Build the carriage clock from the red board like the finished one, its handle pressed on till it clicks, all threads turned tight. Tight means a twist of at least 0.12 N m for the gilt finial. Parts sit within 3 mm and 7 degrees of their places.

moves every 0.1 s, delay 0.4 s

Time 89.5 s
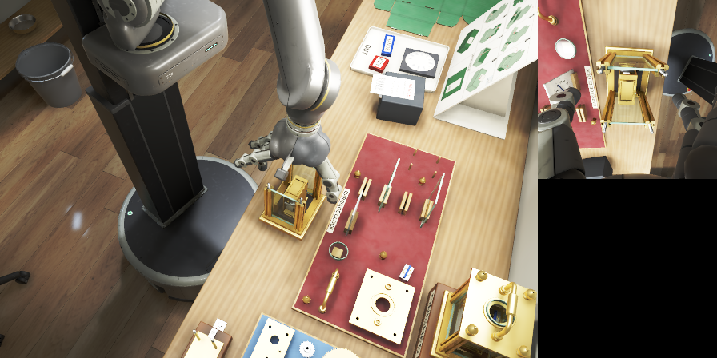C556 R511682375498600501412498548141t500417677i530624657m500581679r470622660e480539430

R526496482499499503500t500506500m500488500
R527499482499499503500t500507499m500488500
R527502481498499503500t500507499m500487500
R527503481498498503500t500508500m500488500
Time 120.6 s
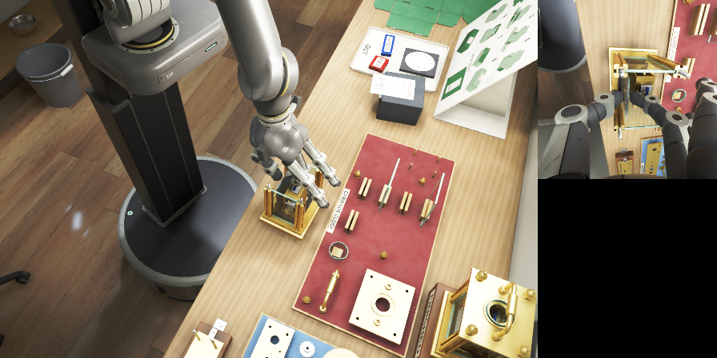C556 R504686380512599494586487451011t500481676i530612667m500515677r470613666e459532418

R512471499m500500501
R525474498m500497500
R539481496
R547489495501499501500
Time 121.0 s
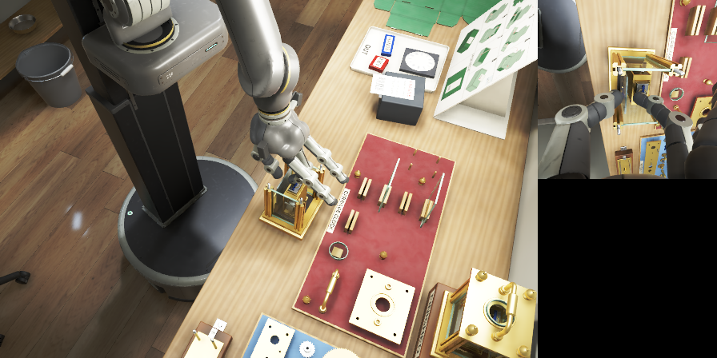C556 R504682379512599493586486451017t500480676i530623658m500520678r470623658e457530420

R550496495501498501500r500502498
R551500495500498500500
R552502495500498499500
R551504495500498499500
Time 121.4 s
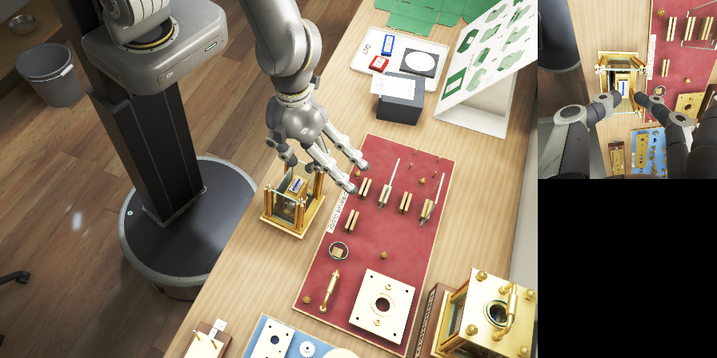C556 R518671378512599494586487452017t500479676i530625657m500520678r470623658e459530424

R550505495
R551505495499498499500
R551505495
R551506495500498499500
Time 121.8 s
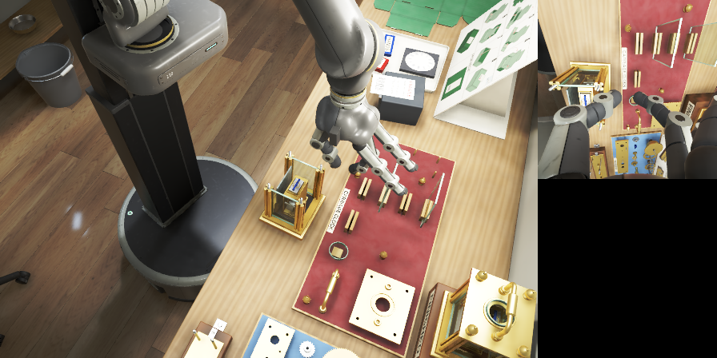C556 R541671376511599495588488454017t500479676i530625657m500519678r470623659e473538419

R551506495
R547506495500499500500
R543507496
R534510497499499499500
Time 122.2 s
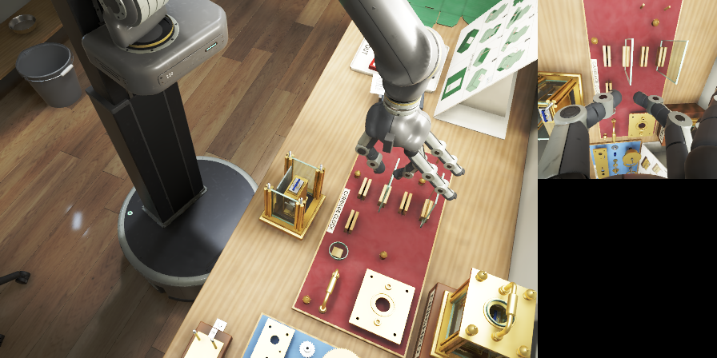C556 R563673374511599495589488456017t500479676i530625657m500519678r470623659e487549416

R521512498
R509509498
R503503499
R500500500
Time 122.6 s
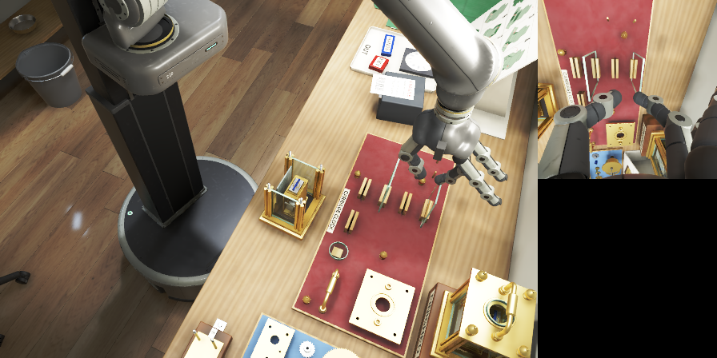C556 R582676372510599496590489457017t500479676i530625657m500519678r470623659e497560414

hold
hold
R500503500
R499507500
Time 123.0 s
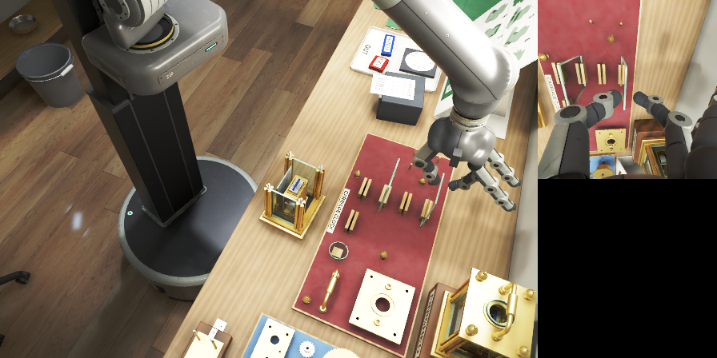C556 R588680371510599495590488458017t500479676i530625657m500519678r470623659e501566413

R499510500
R500511500
R500510500
R500508500
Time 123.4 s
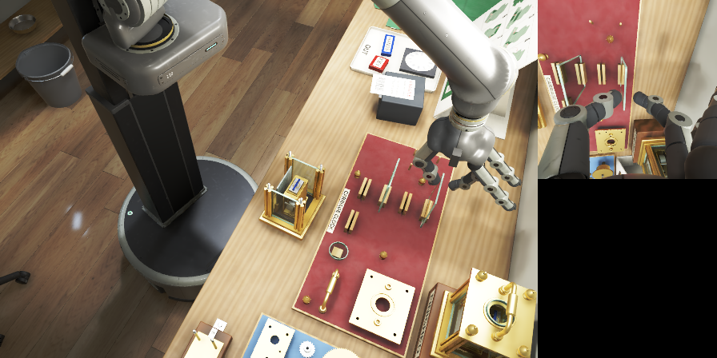C556 R588680372511599495590488458017t500479676i530625657m500519678r470623659e501566413

R499505500
R499503500
hold
hold
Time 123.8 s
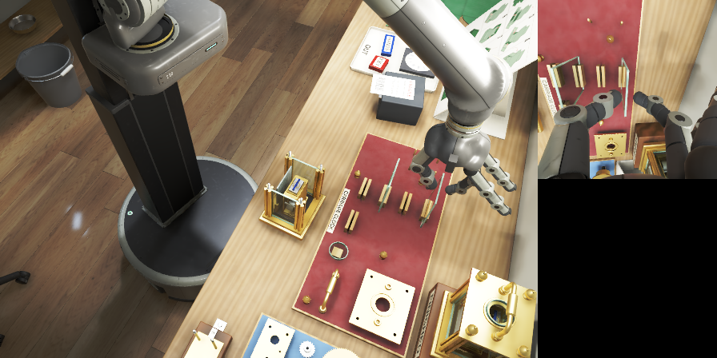C556 R588685371511599495590488458017t500479676i530625657m500519678r470623659e502568412

Rt500504500m500495500r500502498
Rt500505500m500494500
Rm500494500
Rt500505500m500494500
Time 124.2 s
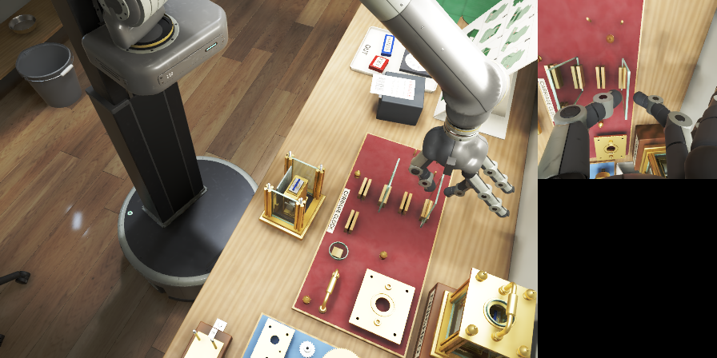C556 R587686372511599495590488458017t500479676i530625657m500519678r470623659e503568412

Rt500505500m500494500
Rt500505500m500494499
Rt500505500
R500497500t500503499m500493497r500502498
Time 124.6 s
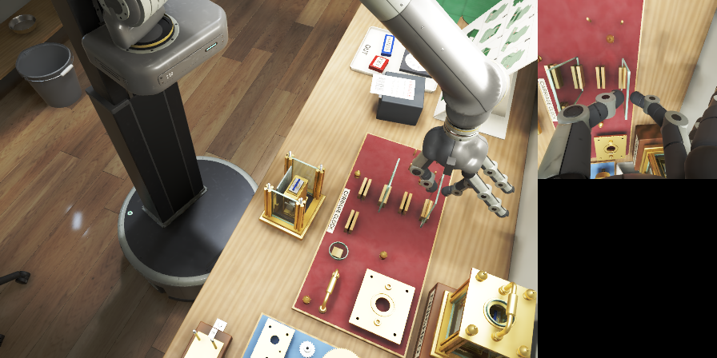C556 R587686372511599495590488458006t500484676i530625657m500513678r470622660e503568412

R500494500t500509495i500496503m500483491r500499501
R500490500t500516491i500492506m500473485r500496504
R500487500t500517491i500492507m500472485r500492506
R500486500i500492506r500491507
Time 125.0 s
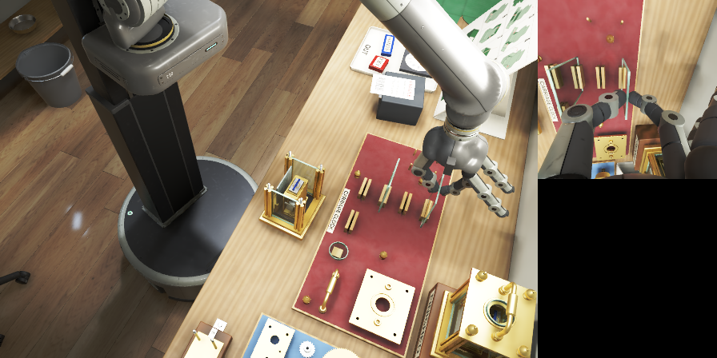C556 R587686372511599495590488458000t500487676i530625657m500510679r470622660e502568412

R500487500i500492506r500492506
R500492500i500492506r500492505
R500496500i500492505r500495503
R500498500i500492505r500496503
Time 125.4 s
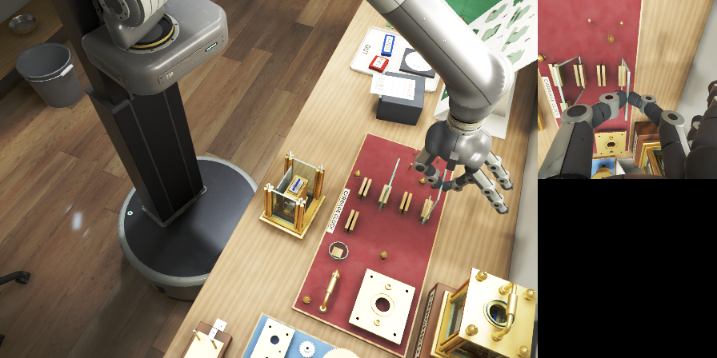C556 R588682372511599495590488458000t500488675i530618663m500508677r470616664e502566413

Rr500494503
Ri500494503r500495503
Ri500494503r500501499
R500498500
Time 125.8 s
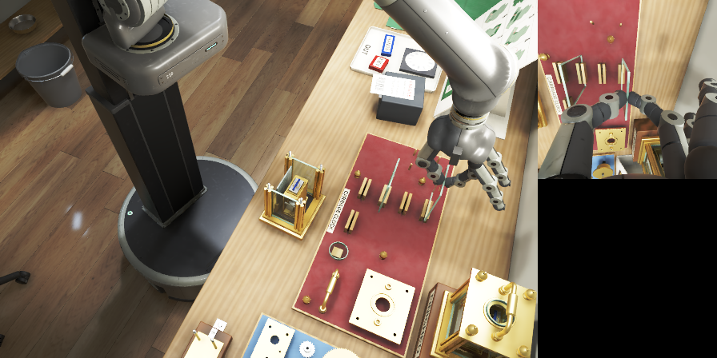C556 R588678372511599495590488458000t500488675i530606671m500508677r470608670e501565413

R498489500i500495502
R496478500
R488467499501501500500i500496502r500505497
R478462499
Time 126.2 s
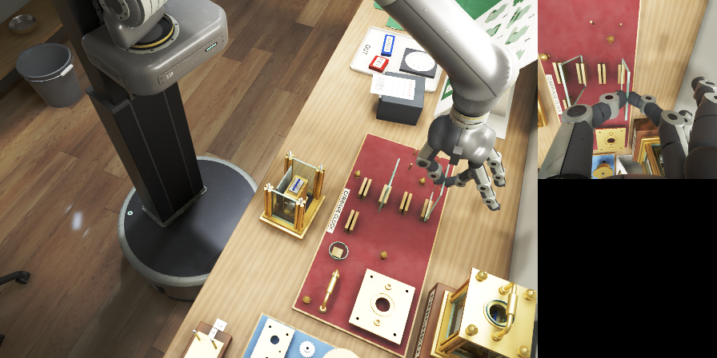C556 R588678372511599495590488458000t500488675i530601674m500508677r470600675e501565413

R468464499501501499500
R461469499501502499500
R456475499502502500500
R454481499502502500500
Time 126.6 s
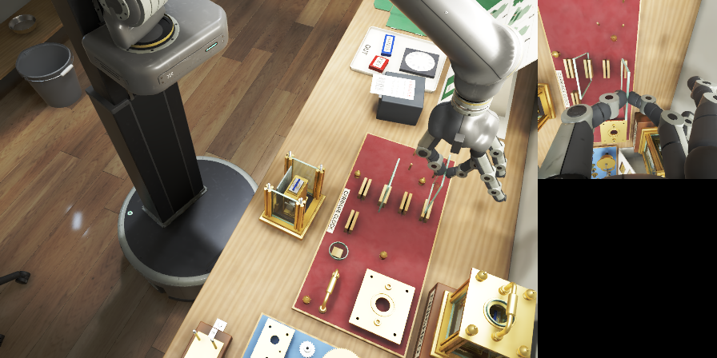C556 R582665371511599495590488457000t500488675i530596676m500508677r470605672e494556415

R452486498502502500500
R450489499
R450491499502501501500
R450491499502502500500
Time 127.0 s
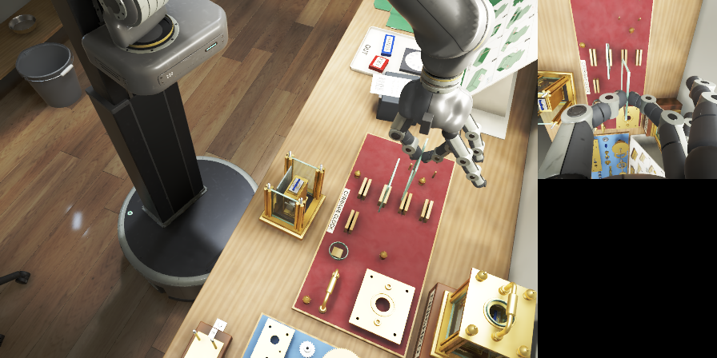C556 R564654371513599497588487455000t500488675i530595676m500508677r470607671e478541418

R450492499502502500500
R450492499
R455494499501501501500
R462498499501501501500
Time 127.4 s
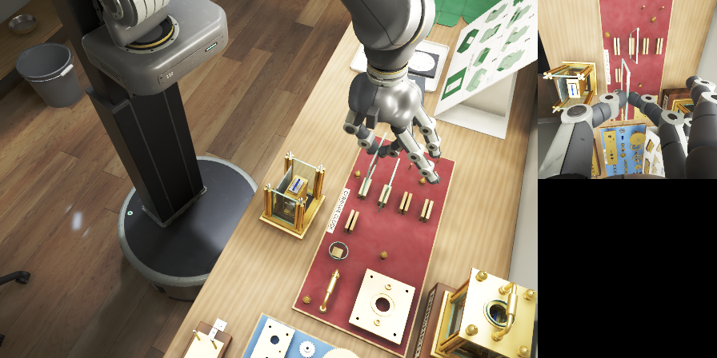C556 R542650370514599498587487452000t500488675i530595676m500508677r470607671e463532422

R473503499
R484507499
R493505499
hold
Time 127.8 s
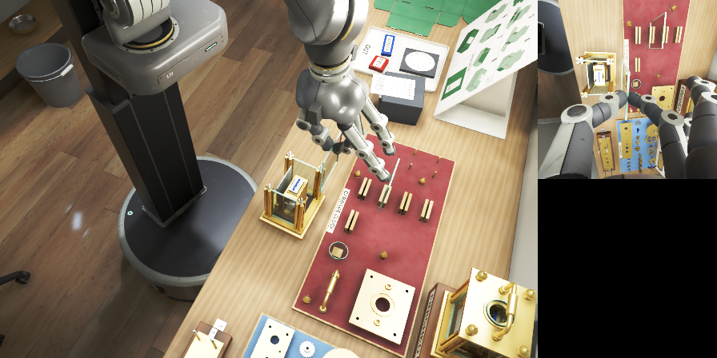C556 R521647370514599500586487451000t500488675i530595676m500508677r470607671e450526428

hold
R500504500
R500508500
R500510500
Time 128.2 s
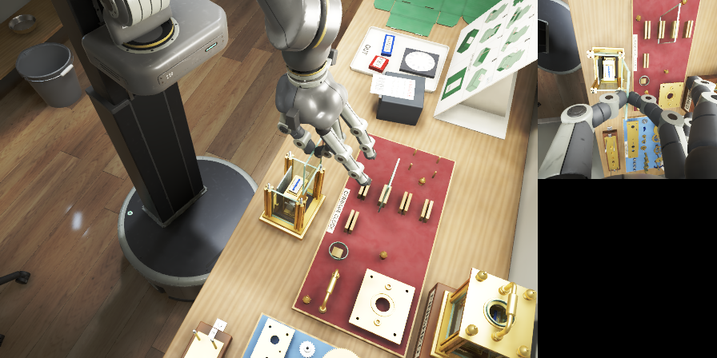C556 R517649370514599500586488450000t500488675i530595676m500508677r470607671e449526428

R500509500
R500507500
R500506500
hold
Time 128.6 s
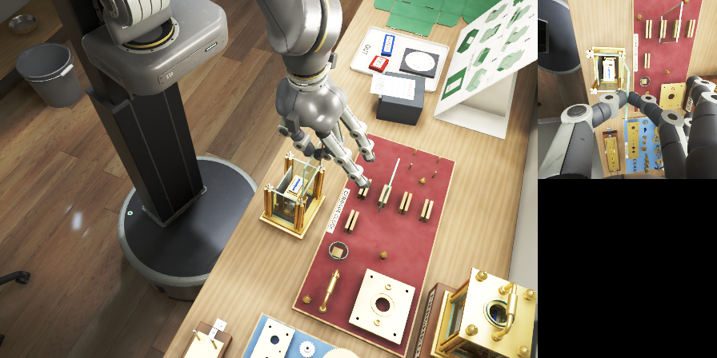C556 R517651370514599500586488450000t500488675i530595676m500508677r470607671e450526427

R499501498
R499501498
R500502500
R501502502498500501500
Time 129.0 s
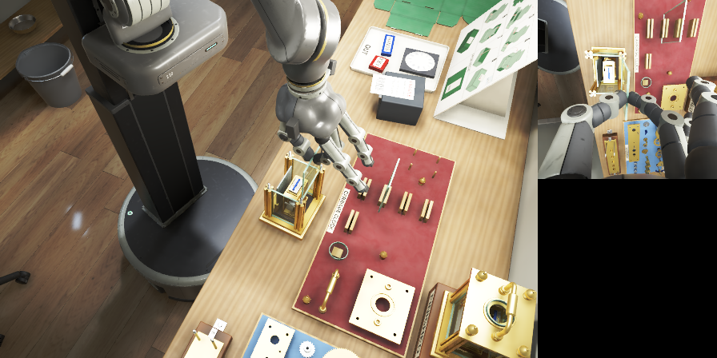C556 R517655370513599500586488450000t500488675i530595676m500508677r470607671e452527426

R502502504497500501500
R503502505496500502500
R502502504496500502500
R502501503
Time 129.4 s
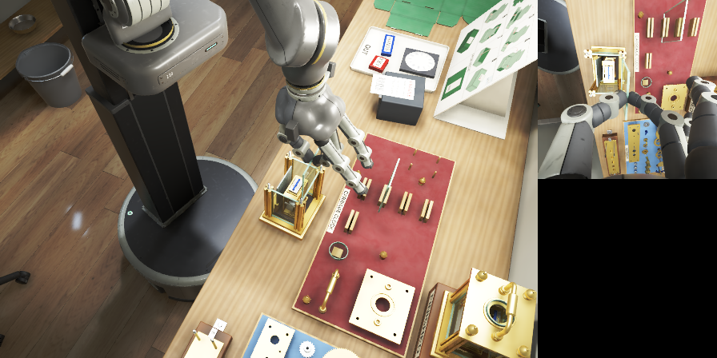C556 R517656370513599499586488451000t500488675i530595676m500508677r470607671e452527426

hold
hold
hold
R499506500
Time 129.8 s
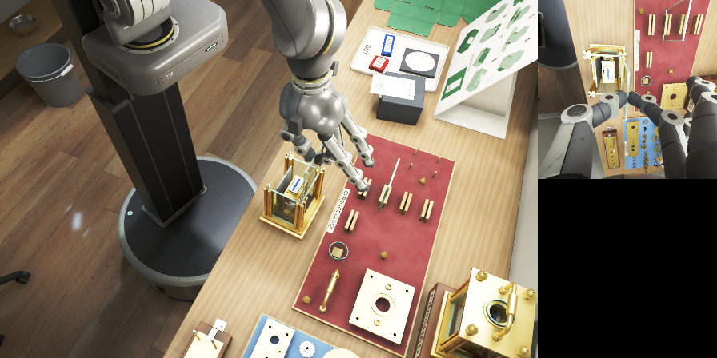C556 R518657372511599494586488451000t500488675i530595676m500508677r470607671e453527427

R499513500
R500521500
R500527500
R500531501
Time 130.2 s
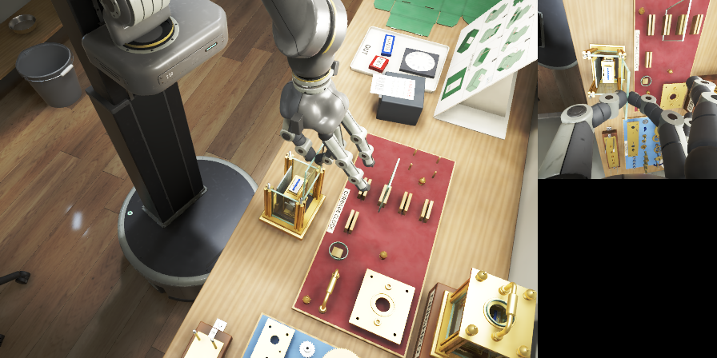C556 R518657371511599494586488451000t500488675i530595676m500508677r470607671e453527427

R500533501
R499531500499500500500
R499526500
R500518501
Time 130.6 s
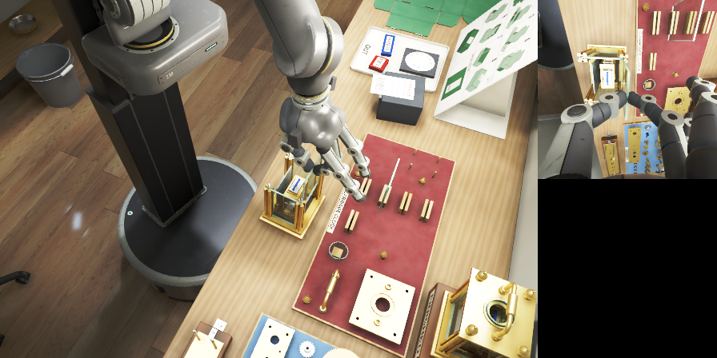C556 R518667371511599495586488451000t500488675i530595676m500508677r470608671e457529423

R500512500500500500500
R499507500
R500504500
hold
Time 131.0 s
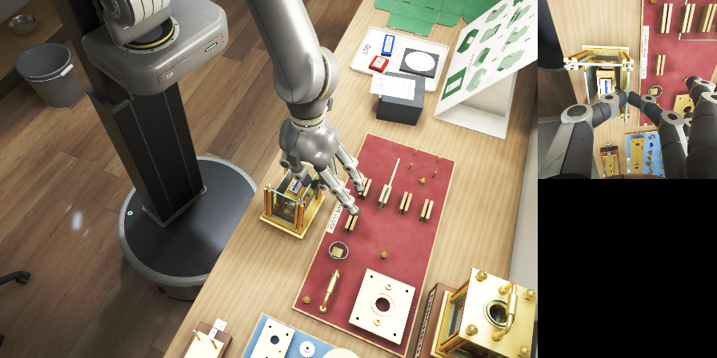C556 R518681372511599494586488451000t500488675i530595676m500508677r470608671e465535417

hold
hold
Rt500513494m500480491
Rt500504498m500493497
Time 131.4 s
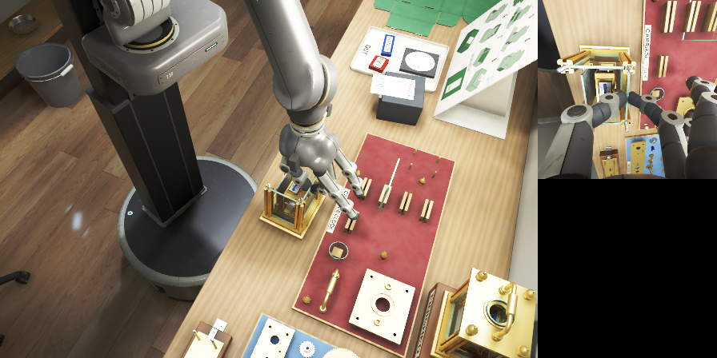C556 R518683372511599494586488451000t500488675i530595676m500508677r470607671e466536415

Rt500499500m500501500
R500500500t500498500m500502500
Rt500497500m500503500
Rt500496500m500503500
Rt500494500i500514492m500506500r500508494
Rt500496500i500522487m500505500r500507495
Ri500523485r500513490
Rt500499501i500516489
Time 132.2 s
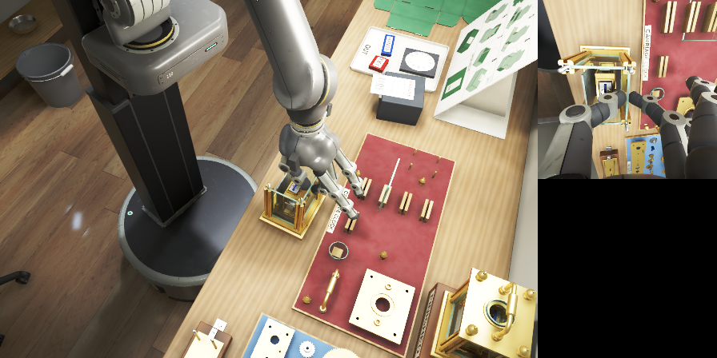C556 R518683372510599494586488451003t500486675i530595676m500512678r470607671e466536415

Ri500510492r500507495
Ri500506495r500505496
R500498500t500498500m500502500r500505495
R500490500i500502498
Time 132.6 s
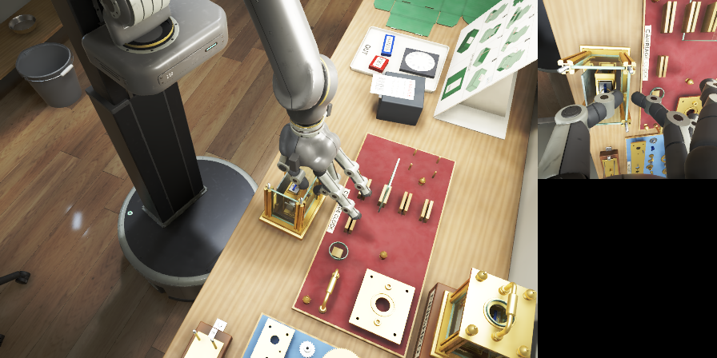C556 R518683372510599494586488451012t500481675i530614666m500516678r470613667e466536415

R501481500
R509478502
R518481505500499500500
R532488507
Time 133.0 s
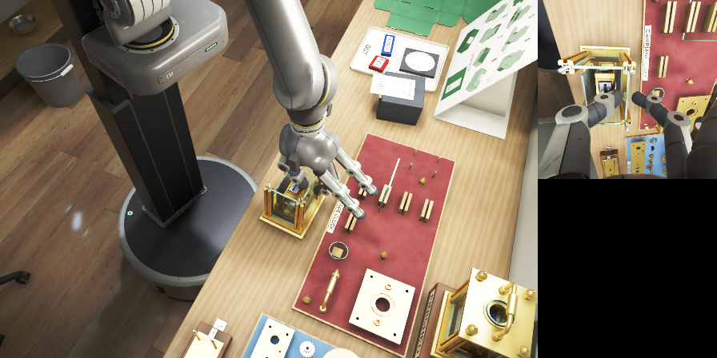C556 R518683372510599494586488451013t500481676i530623658m500517678r470621660e466535416

R543494509500498500500
R548500510500497500500
R548503511500497500500
R548505511500497500500
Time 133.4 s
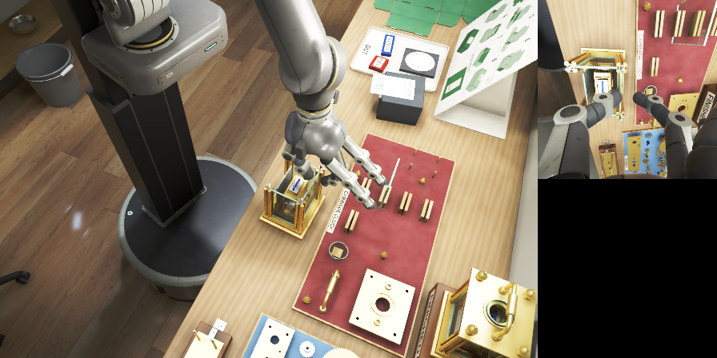C556 R522674373511599494587488452016t500479676i530624657m500519678r470624657e463533420

R547506511500497499500
R543507510500498499500
R537508508500499499500
R525510505500499499500
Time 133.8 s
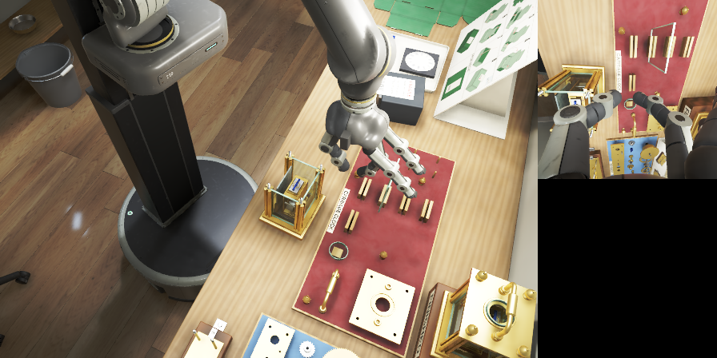C556 R545674378510599495589488455017t500479676i530624657m500519678r470624657e477540420

R513511503
R505507501
hold
hold
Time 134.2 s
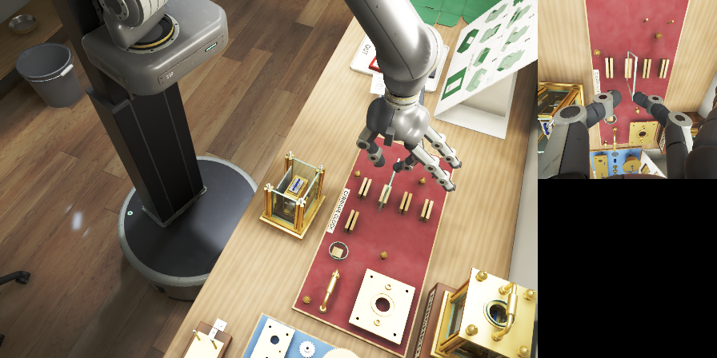C556 R561677381510599495590488457017t500479676i530624657m500519678r470624657e485546419

hold
R500503500
R499506500
R499509500
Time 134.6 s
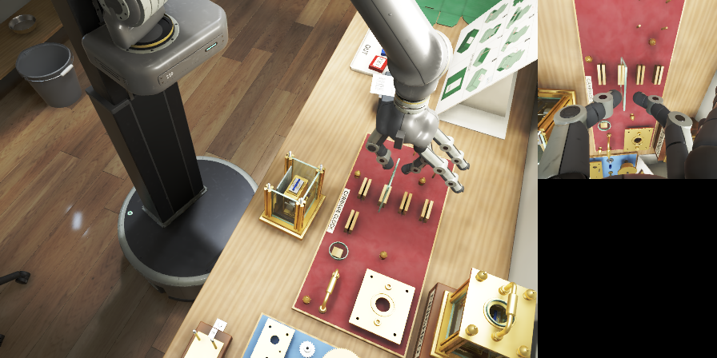C556 R565680382511599495590488458017t500479676i530624657m500519678r470624657e489549419

R500511500
R500511500
R500508500
R500505500
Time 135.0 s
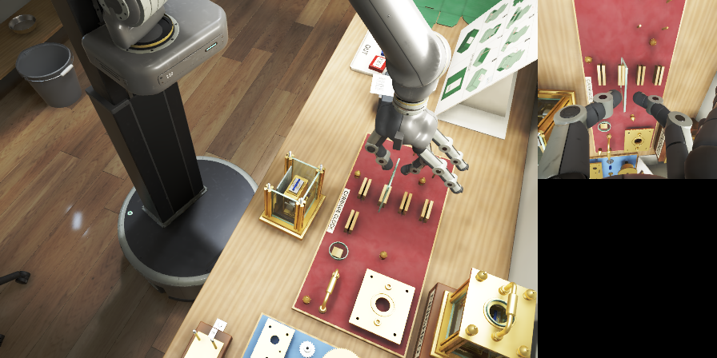C556 R565681382511599495590488458017t500479676i530624657m500519678r470624657e489549418

hold
hold
Rt500504500m500496500
R499500500t500505500m500495500
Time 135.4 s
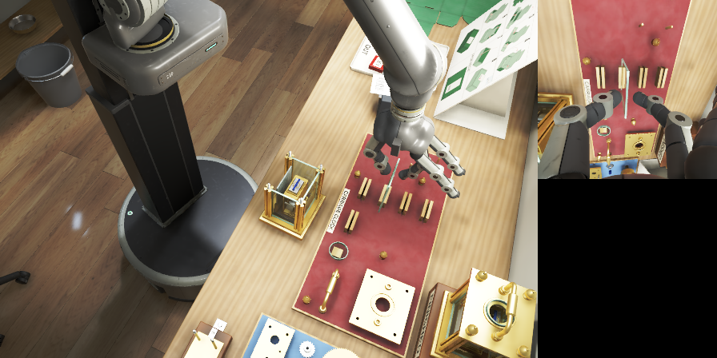C556 R565686382511599495590488458017t500479676i530624657m500519678r470624657e491551418

hold
Rt500505500m500495500
R500500500t500505500m500495500
Rt500505500m500495500
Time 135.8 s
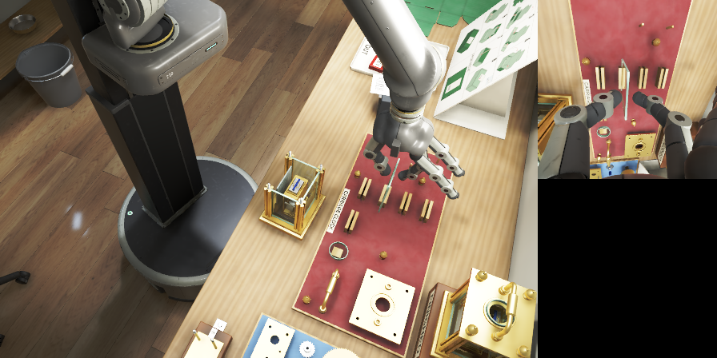C556 R565686382511599495590488458012t500481676i530624657m500516678r470624657e491551418

Rt500505500m500495500
Rt500501500m500499500
Rt500506497i500497503m500489495r500497503
Rt500513493i500493506m500478488r500494505
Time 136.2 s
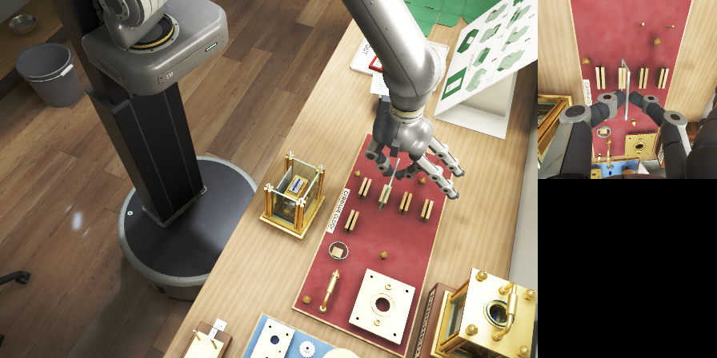C556 R565686382511599495590488458002t500486676i530624657m500511678r470624657e491551418

Rt500518491i500493506m500472484r500493506
R500497500i500492506r500492506
R500493500i500492506r500492506
R500489500i500492506r500492506
R500487500i500492505r500492505
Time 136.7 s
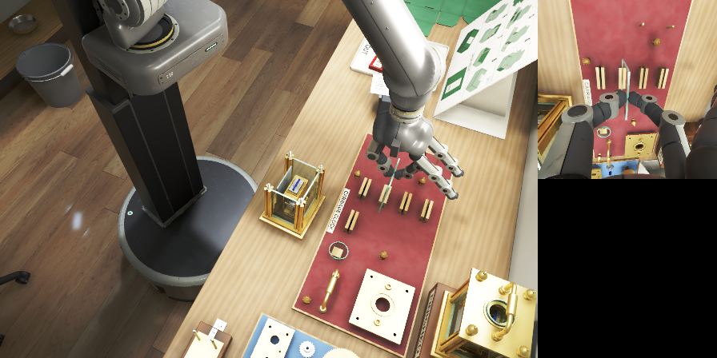C556 R565686382511599495590488458000t500488676i530622659m500509678r470622659e491551418

R500486500i500492505m500474486r500492505
R500488500i500492505r500492505
R500492500i500492505r500492505
R500496499i500492504r500492504
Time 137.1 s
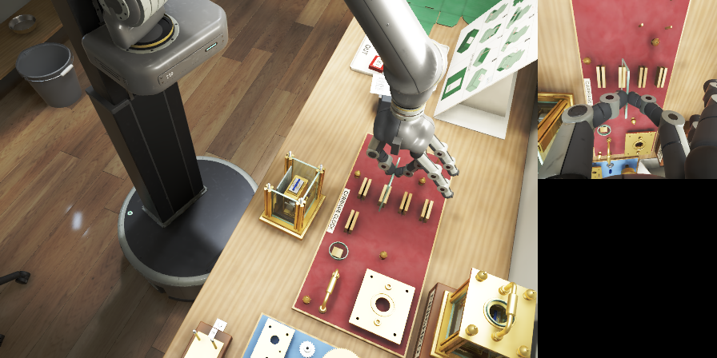C556 R565683382511599495590488458000t500489675i530612667m500508677r470612667e489549418

R500498499r500493504
hold
Ri500496502r500496502
hold
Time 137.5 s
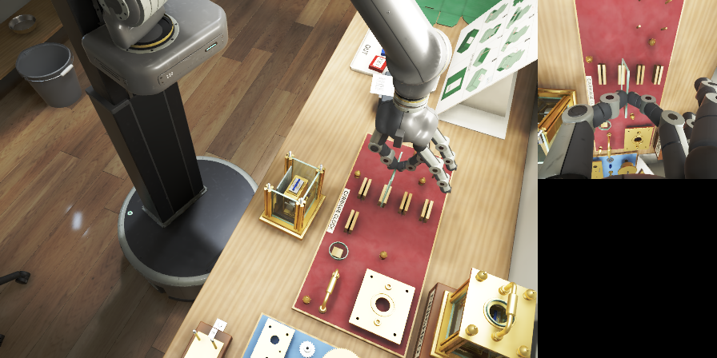C556 R565679382511599495590488458000t500489675i530603672m500508677r470604672e488548419

R500498500
R499489500
R496479500
R489469500
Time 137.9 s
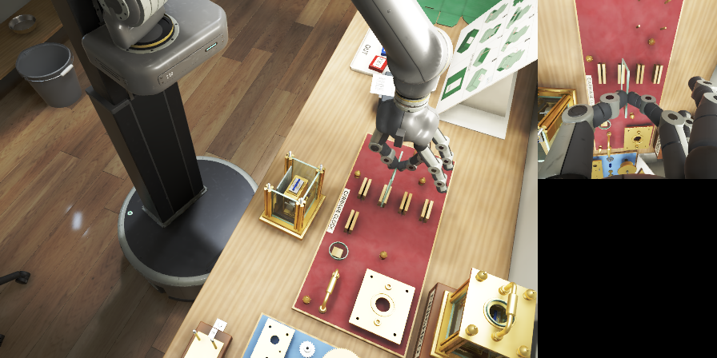C556 R565678382511599495590488458000t500489675i530597675m500508677r470597676e488548419

R482462499501501500500
R473462499
R465466499502502500500
R460472498502502500500
